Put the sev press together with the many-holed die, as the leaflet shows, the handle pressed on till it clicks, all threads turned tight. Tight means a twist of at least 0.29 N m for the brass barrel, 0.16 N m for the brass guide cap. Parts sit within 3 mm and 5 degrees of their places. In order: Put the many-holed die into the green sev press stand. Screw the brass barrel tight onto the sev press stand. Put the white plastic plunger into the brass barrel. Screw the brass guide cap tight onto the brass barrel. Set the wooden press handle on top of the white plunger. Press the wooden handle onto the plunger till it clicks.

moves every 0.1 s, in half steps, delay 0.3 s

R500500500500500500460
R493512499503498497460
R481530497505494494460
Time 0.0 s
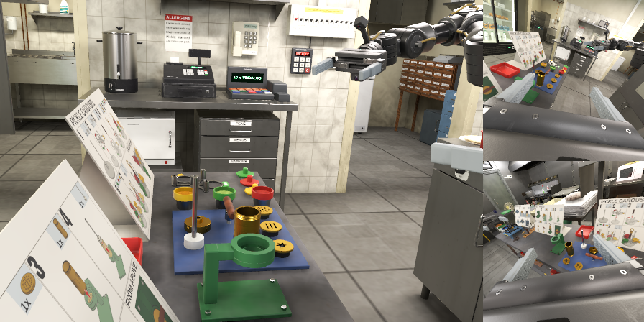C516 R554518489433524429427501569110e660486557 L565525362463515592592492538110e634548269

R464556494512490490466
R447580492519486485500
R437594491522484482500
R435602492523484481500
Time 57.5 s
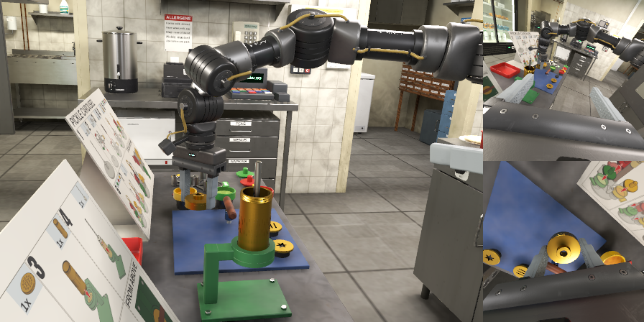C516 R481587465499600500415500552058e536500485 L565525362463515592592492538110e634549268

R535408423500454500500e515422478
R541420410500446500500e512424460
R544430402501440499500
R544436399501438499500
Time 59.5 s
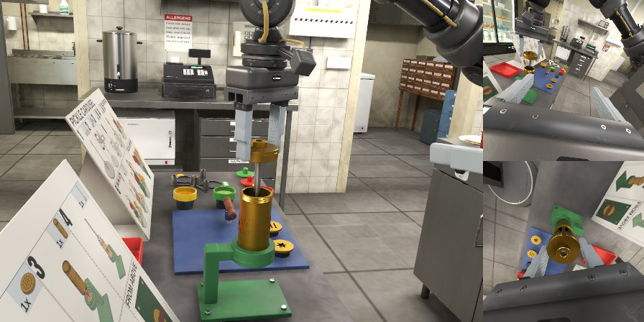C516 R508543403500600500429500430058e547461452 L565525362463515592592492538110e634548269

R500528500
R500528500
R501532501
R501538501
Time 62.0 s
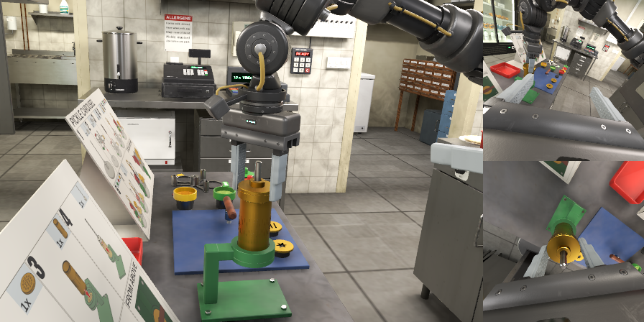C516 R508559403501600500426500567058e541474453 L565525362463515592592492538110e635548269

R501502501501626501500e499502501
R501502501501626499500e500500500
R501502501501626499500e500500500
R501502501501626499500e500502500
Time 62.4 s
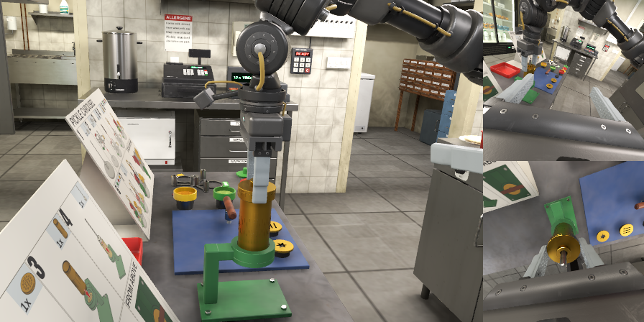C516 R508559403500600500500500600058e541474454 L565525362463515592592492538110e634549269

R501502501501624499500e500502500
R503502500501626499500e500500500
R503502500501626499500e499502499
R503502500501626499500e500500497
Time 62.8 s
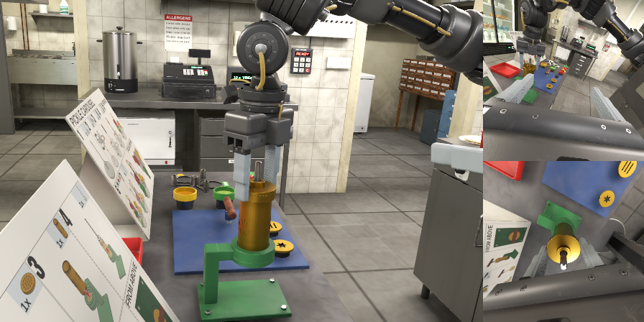C516 R508559404500600499574500568058e541474454 L565525362463515592592492538110e634548269

R501502499501626499500e500504497
R501502499501626499500e500504497
R501502499500626500500e501498499
R501502499500618500500
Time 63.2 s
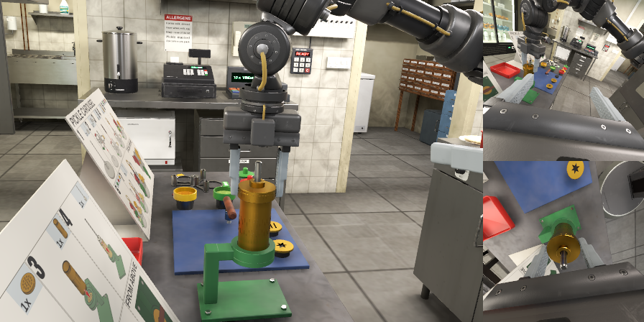C516 R508559404500600499600500491058e541474454 L565525362463515592592492538110e635548269

R501502499500580500500e500502500
hold
hold
R500500500500500500500
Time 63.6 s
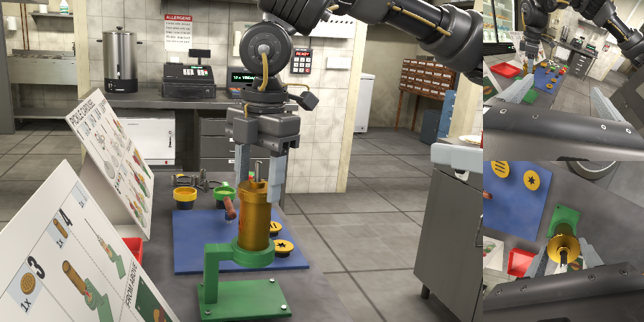C516 R508559404500600500561500421058e541474454 L565525362463515592592492538110e634549269

hold
R500502500500500500511
hold
hold
hold
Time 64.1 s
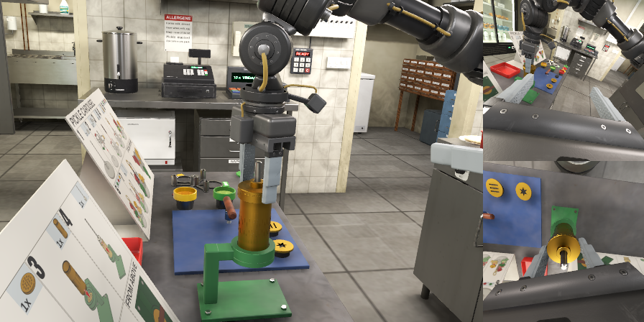C516 R508559403500600500548500412058e541474454 L565525362463515592592492538110e634549269

R500498500500474500500
R500498500500428500500
R500500500500388500500
R501500501500372500500e512470492
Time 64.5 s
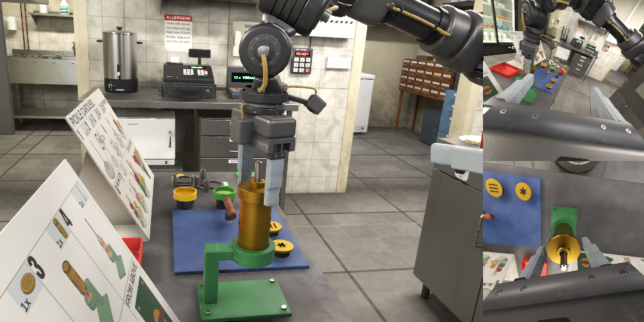C516 R508559403500600500548500412069e541474454 L565525362463515592592492538110e634549268

R500500500500370500500
R500498500500368500500e508480494
R500500500500368500500e501498499
R500500500500368500500e499502501
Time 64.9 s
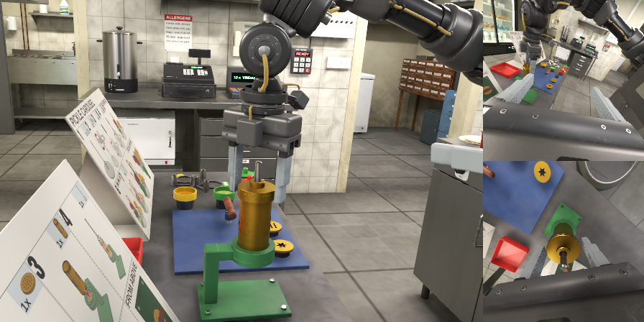C516 R508559403500600500589500455069e542471453 L565525362463514592592492538110e634548269

R499500501500370500500e500500500
R500500500500370500500e500500500
R500500500500370500500e500502500
R501500499500368500500e501500499
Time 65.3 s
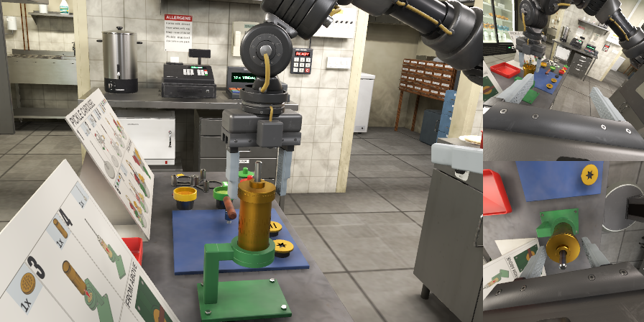C516 R508559403500600500592500539069e543469452 L565525362463514592592492538110e634549269

R500498500500370500500e500500500
R500500500500368500500e499504501
R499500501500368500500
R500500500500368500500e501498501
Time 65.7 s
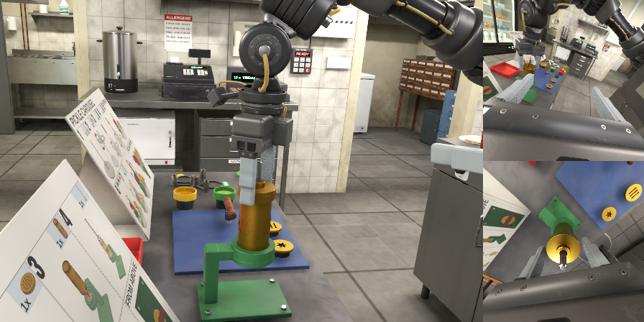C516 R508559403500600500530500595069e543469452 L565525362463514592592492538110e634548269

R500498500500368500500e500500503
R501500501500370500500e497504503
R500500500500368500500e500500500
R500500500500370500500e500500500
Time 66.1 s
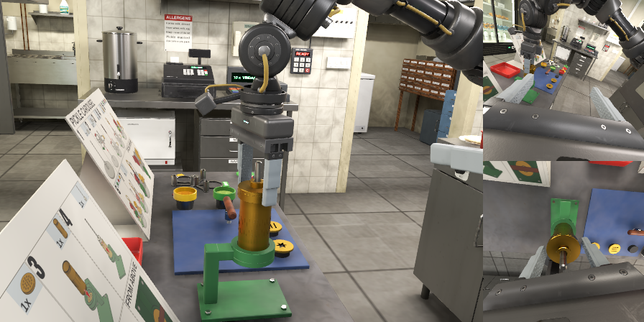C516 R508559403500600500446500584069e543469452 L565525362463515592592492538110e634548269

R500500500500370500500e500502500
R500500500499370499500e500500500
R500500500499396499460
R500500500500440500460e500500500
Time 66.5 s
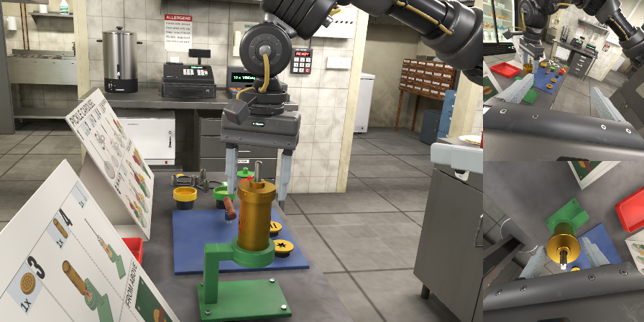C516 R508559403500600500401500514069e543469452 L565525362463515592592492538110e635548269

R501500501500480500460
R500500500500498500490
R500500500500526500490
R500500500500572500490
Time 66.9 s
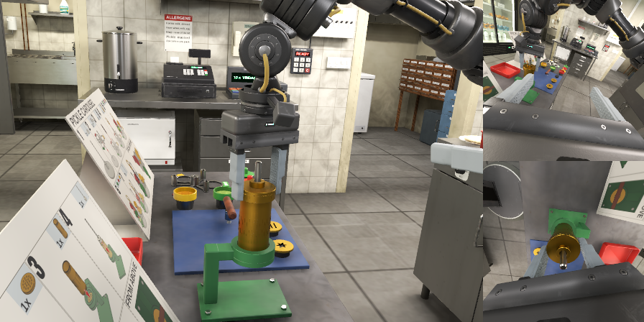C516 R508559403500600500415500448058e543469452 L565525362463515592592492538110e634548269

R500500500500612500500
R500500500500630500500
R500500500500630500500e493516505
R500500500500632500500
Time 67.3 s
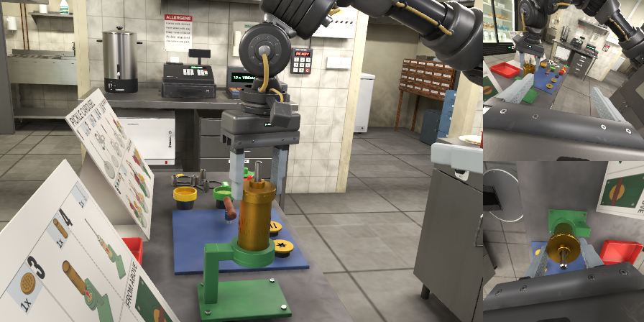C516 R508559403500600500407500463058e543470452 L565525362463515592592492538110e634549269

R500500500500630500500e500500500
R500500500500632500500e500498500
R500500500500630500500e501496499
R500500500500632500500e500498500
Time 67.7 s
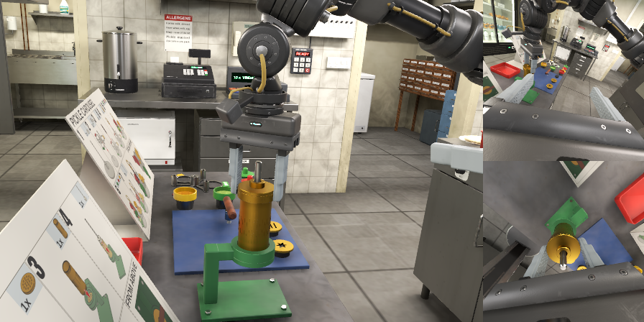C516 R508559403500600500411500546058e541474453 L565525362463515592592492538110e634548269

R500500500500632500500
R500500500500632500500e500500500
R500500500500632500500e503494497
R500500500500630500500
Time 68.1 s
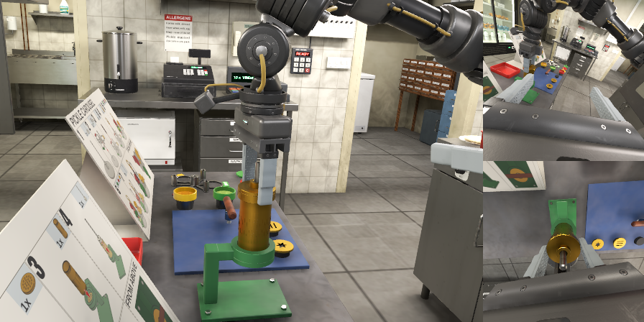C516 R508559403500600500478500597058e541474454 L565525362463515592592492538110e635548269

R500500500500632500500e500500500
R500500500500630500500e501496496
R500500500500630500500
R500500500500630500500e500500497
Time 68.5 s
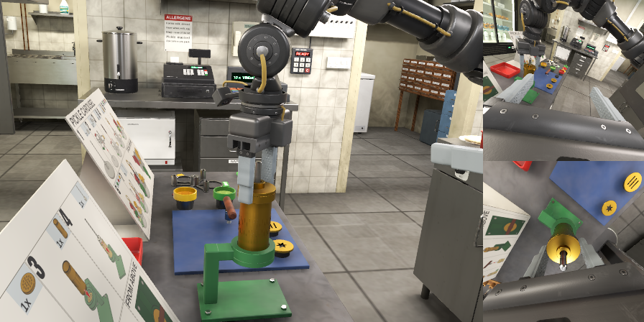C516 R508559403500600500560500580058e541474454 L565525362463514592592492538110e634548269

R500500500500632500500e500500497
R500500500500630500500e501498496
R500500500500632500500e500500497
R500500500500630500500
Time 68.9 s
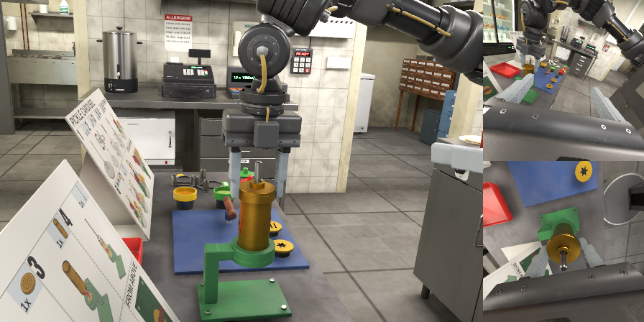C516 R508560403500600500600500505058e541475454 L565525362463515592592492538110e634548269

R500498500500604500500e497508500
R500498500500560500500
hold
hold
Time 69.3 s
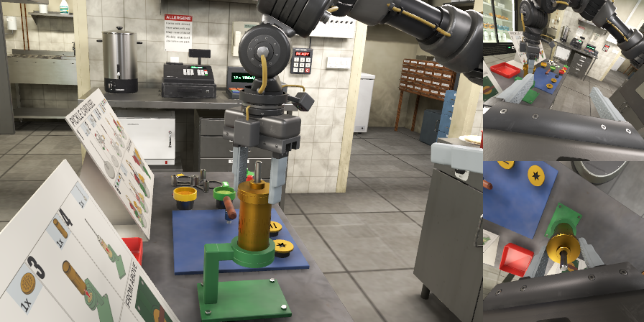C516 R508560403500600500569500428058e541475454 L565525362463514592592492538110e634548269

hold
hold
R500498500500500500511
hold
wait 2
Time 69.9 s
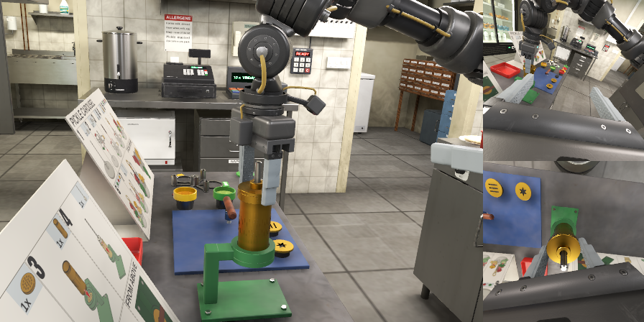C516 R508560403500600500548500412058e540476454 L565525362463515592592492538110e634549268

R500502500500492500500
R500502500500452500500
R500500500500406500500
R501498501500376500500e511470494
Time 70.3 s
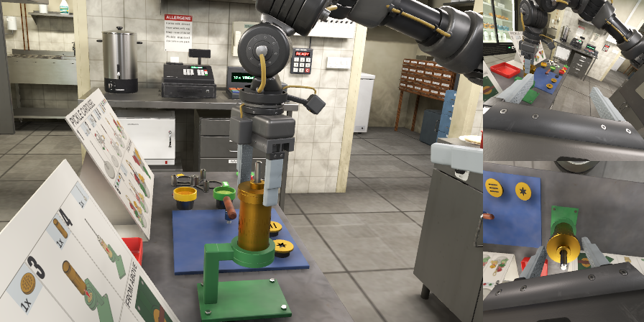C516 R508559403500600500548500412069e540475454 L565525362463514592592492538110e634549268

R500498500500370500500
R503500500500368500500
R501500499500370500500
R500500500500370500500e503494497
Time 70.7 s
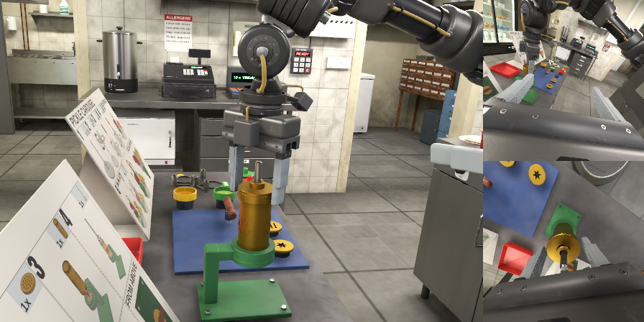C516 R508560403500600500584500446069e541473453 L565525362463515592592492538110e634549268

R499498501500368500500e500500500
R499500501500368500500e499504501
R500500500500370500500e499502501
R501500499500370500500e500500500
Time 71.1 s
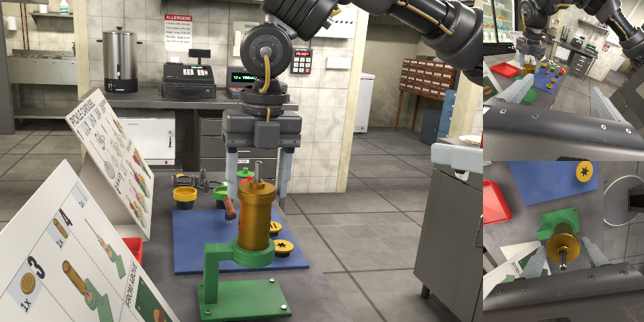C516 R508559403500600500596500529069e543469452 L565525362463514592592492538110e634548269

R500500500500368500500e500498500
R500498500500368500500e500500500
R500498500500370500500e499502501
R501500501500370500500
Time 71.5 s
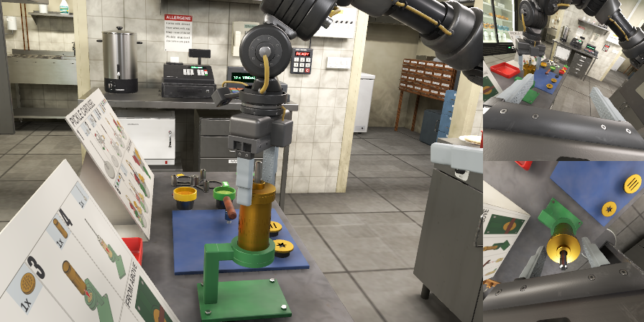C516 R508560403500600500540500592069e543469452 L565525362463515592592492538110e634548269

R500500500500368500500e500500500
R500500500500368500500e499504501
R500500500500370500500e499504501
R500500500500370500500e501498499
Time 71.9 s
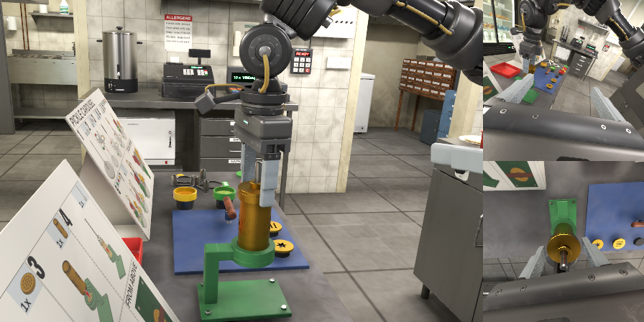C516 R508560403500600500456500590069e543469452 L565525362463515592592492538110e635548269

R500500500500370500500e500500500
R501500501501368499500e499504499
R501500501501376499460
R500500500500416500460
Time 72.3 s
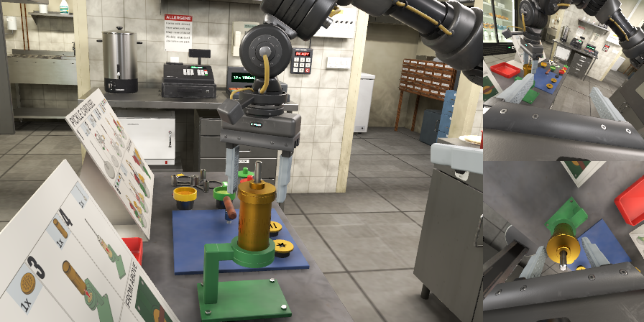C516 R508559403500600500403500524069e543469452 L565525362463515592592492538110e634549269

R500498500500464500460
R500500500500492500460e497506503
R500500500500508500490
R500500500500548500490
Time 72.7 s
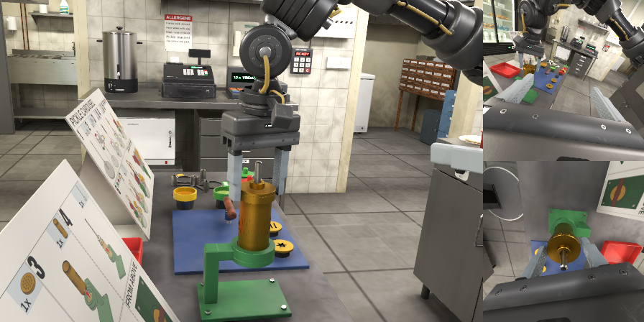C516 R508560403500600500413500450059e543468451 L565525362463515592592492538110e634548269

R500500500500594500490
R500500500500624500500
R500500500500630500500
R500500500499630501500e495512506
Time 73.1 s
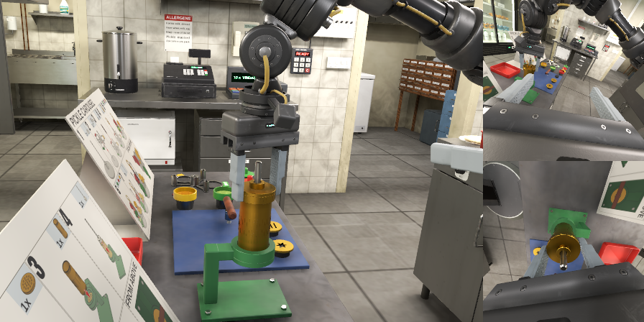C516 R508560403500600501410500456058e543470452 L565525362463515592592492538110e634548269

R500500500499632501500
R500500500499632501500e499500501
R500500500500632500500e500498500
R500500500500630500500e501496499
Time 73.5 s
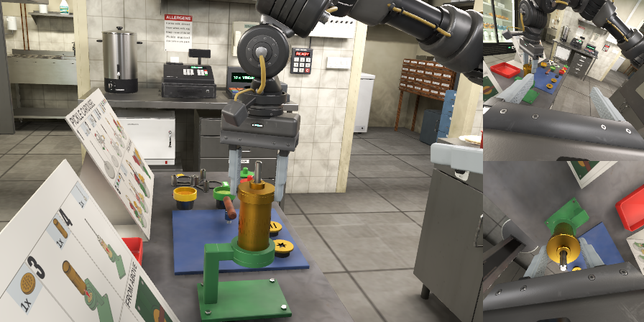C516 R508560403500600500407500536058e541474453 L565525362463515592592492538110e634548269

R500500500500630500500e500498500
R500498500500630500500e501496499
R500498500501630501500
R500498500501630501500e501500499
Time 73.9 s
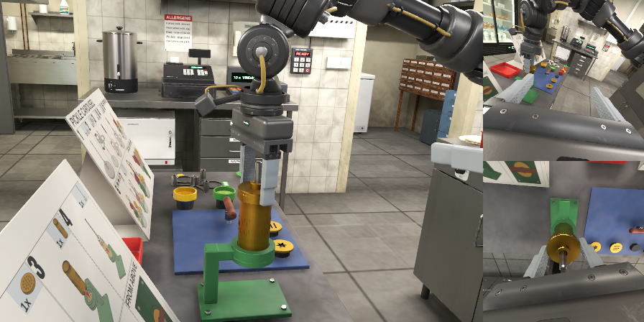C516 R508560403500600500468500595058e541474454 L565525362463515592592492538110e634548269

R500498500500632500500e501496499
R500498500500630500500e501496496
R500498500500630500500e500498497
R500498500500632500500e499502499
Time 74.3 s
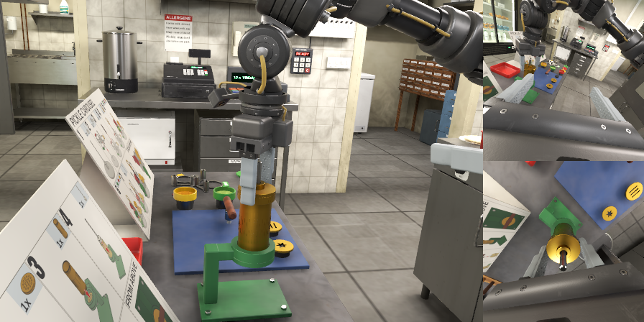C516 R508560403500600500552500586058e541475454 L565525362463515592592492538110e634549268

R500498500500630500500e500500497
R500498500500630500500e501498499
R500498500500632500500e501498499
R500498500500632500500e501498499
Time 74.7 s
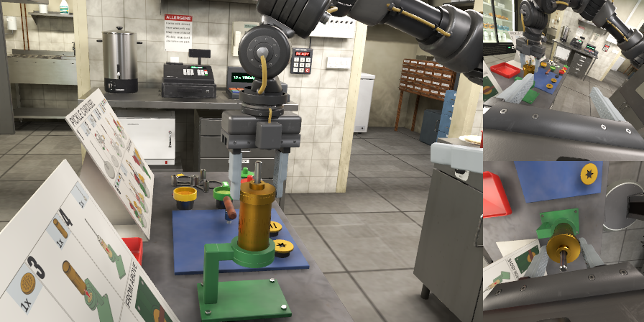C516 R508560403500600500599500516058e541474454 L565525362463515592592492538110e634548269

R500498500500622500500
R500498500500584500500
hold
hold
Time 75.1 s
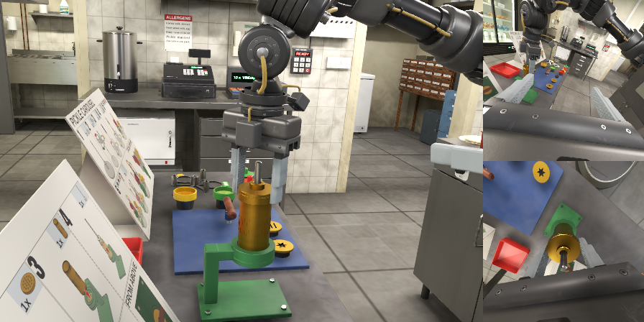C516 R508560403500600500576500435058e541474454 L565525362463515592592492538110e634549269

R500498500500500500500
hold
R500498500500500500511
hold
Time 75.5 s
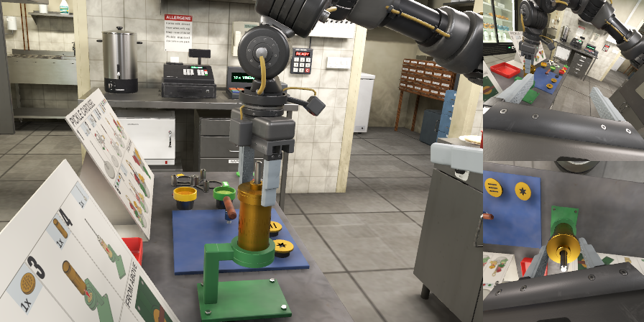C516 R508560403500600500548500412058e540476454 L565525362463514592592492538110e634549268

hold
hold
R501500501500474500500
R501500501500428500500e507480495
R500500500500388500500
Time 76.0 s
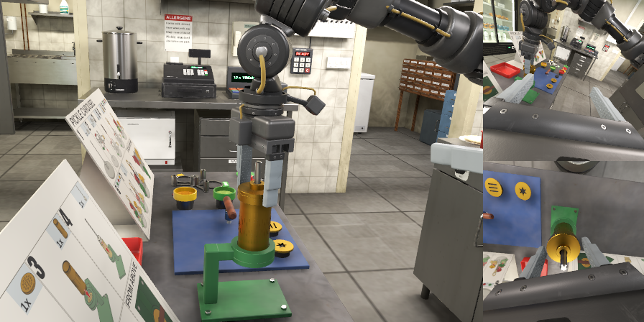C516 R508560403500600500548500412069e540476454 L565525362463514592592492538110e634549269

R500500500500372500500
R501500499500368500500
R500500500500370500500
R500500500500370500500e505488494
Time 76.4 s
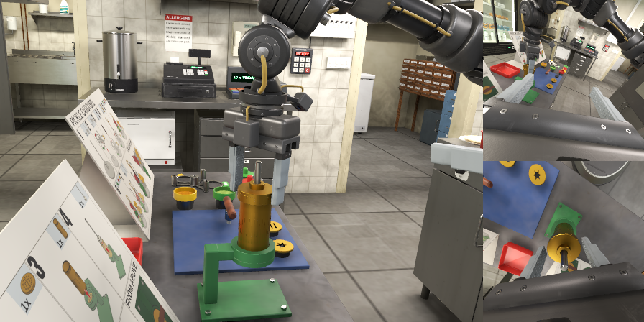C516 R508560403500600500584500446069e541473453 L565525362463515592592492538110e634548269

R501500501500370500500e501496499
R501498501500370500500e499500501
R500498500500370500500e499502501
R500500500500368500500
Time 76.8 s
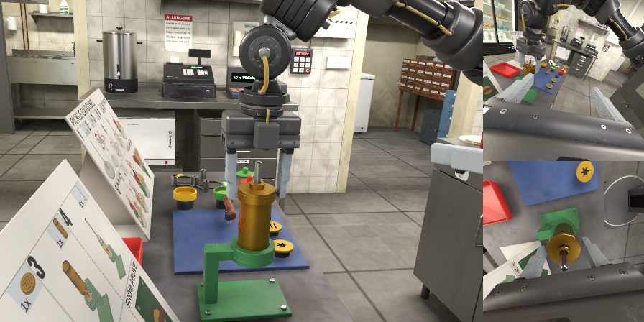C516 R508560403500600500596500529069e543470452 L565525362463514592592492538110e634549269

R500500500500370500500e501500499
R500500500500368500500e500500500
R500500500500368500500e500500500
R500500500500368500500e500500500
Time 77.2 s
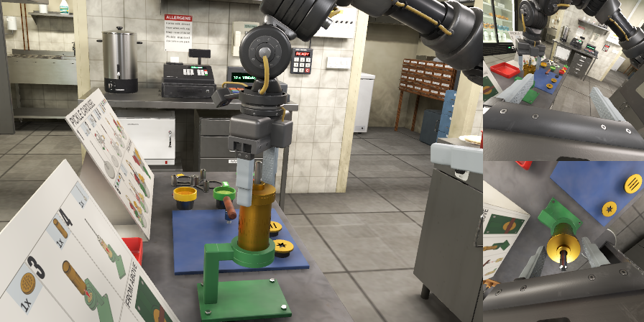C516 R508560403500600500540500592069e543469452 L565525362463515592592492538110e635548269

R501498501500370500500e500502500
R501500501500368500500
R500498500500368500500e501498499
R500500500500368500500e499502499
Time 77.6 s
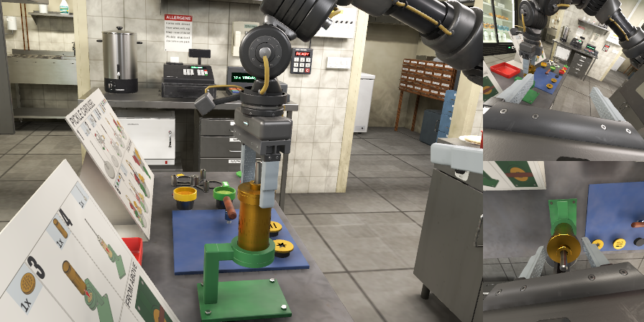C516 R508560403500600500456500590069e543469452 L565525362463515592592492538110e635548269

R500500500499368499500e496506499
R499500501500370500500e500498500
R499500501500370500500e500500500
R500500500500396500460
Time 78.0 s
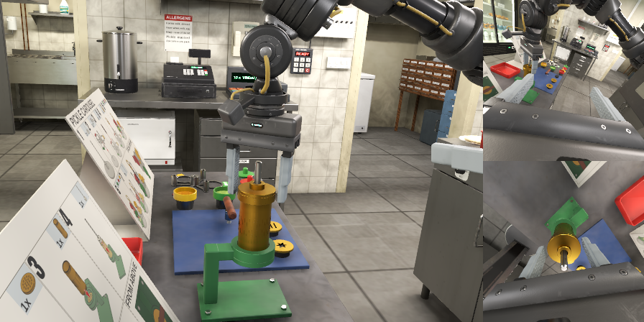C516 R508560403500600500403500524069e543469452 L565525362463514592592492538110e634549268

R501500501500442500460
R500498500500480500460
R501500499500496500460
R500500500500500500490
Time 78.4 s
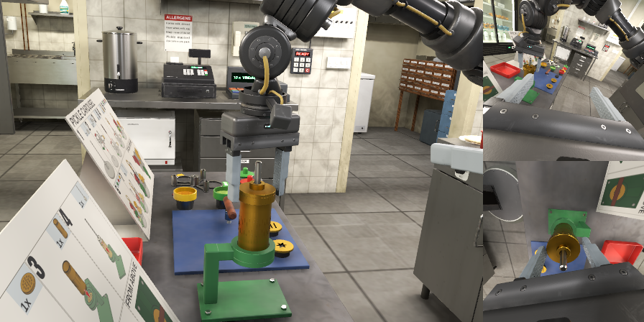C516 R508560403500600500413500450066e543469452 L565525362463515592592492538110e634549269

R500500500500500500490
R500500500500528500490
R501500499500572500500
R501500499500612500500
R501500499500628500500
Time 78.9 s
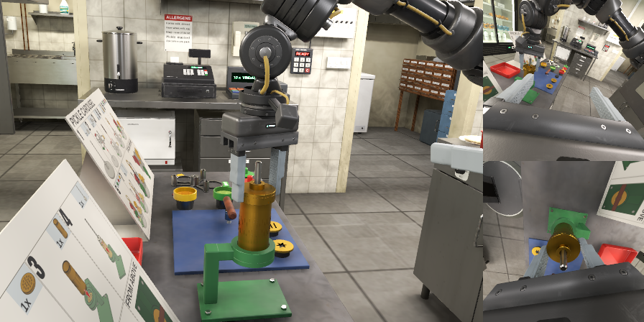C516 R508560403500600500415500447058e543468451 L565525362463515592592492538110e634549269

R500500500500634500500
R500500500500632500500e493516505
R500500500500630500500e499502501
R500500500500632500500
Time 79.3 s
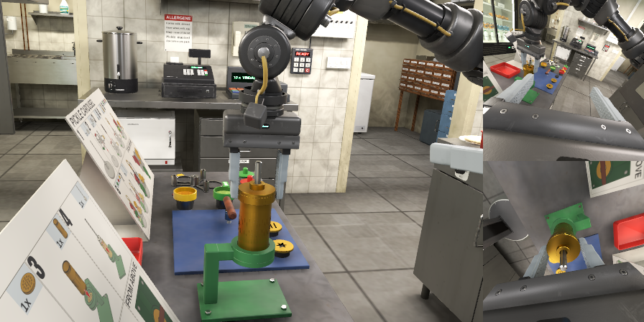C516 R508560403500600500400500505058e542472453 L565525362463515592592492538110e634549268

R500500500500632500500e500500503
R500500500500630500500e501496499
R500500500501630501500
R500500500501632501500e500500500
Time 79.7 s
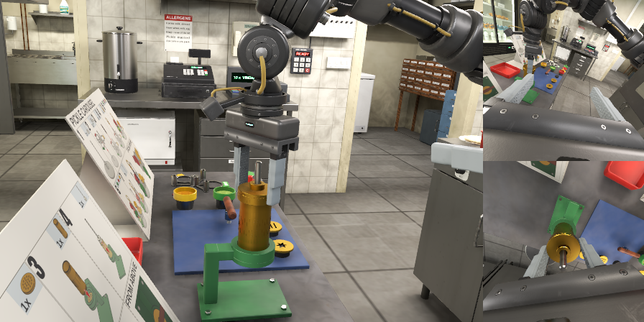C516 R508560403500600500439500580058e541475453 L565525362463514592592492538110e635548269

R500500500501632501500e500500500
R500500500501632501500e501498499
R500500500500632500500e501498499
R500500500500630500500e501498499
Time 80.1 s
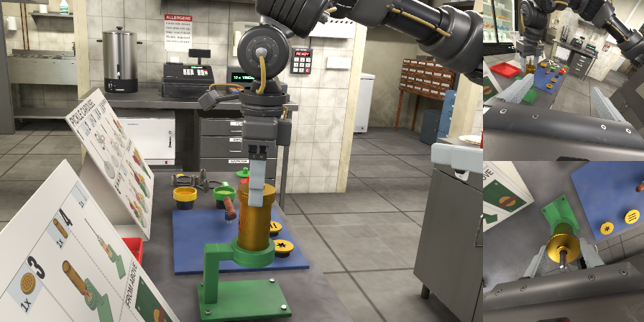C516 R508560403500600500521500598058e540475454 L565525362463515592592492538110e634548269

R500500500500632500500e501498499
R500500500500632500500e501496499
R500500500500632500500
R500500500500630500500e499502499
